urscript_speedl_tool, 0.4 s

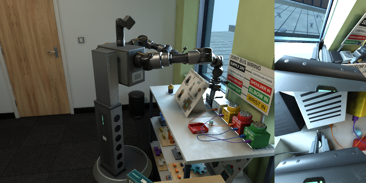R 567 677 1505, -12 99 -2, 12 0 -99, 12. L 513 479 1833, 94 31 -12, -13 0 -99, 12. Base. Camera 1601, -1 38 93, 100 2 0

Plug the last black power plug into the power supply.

speedl(in_tool([-0.002, 0.003, 0.107, 0.01, -0.09, 0.01]), a=5) # right
rq_move(255) # right
speedl(in_tool([-0.001, 0.001, 0.001, 0.00, 0.00, 0.00]), a=5) # left
rq_move(255) # left
set_base([0.000, 0.000, 0.000])
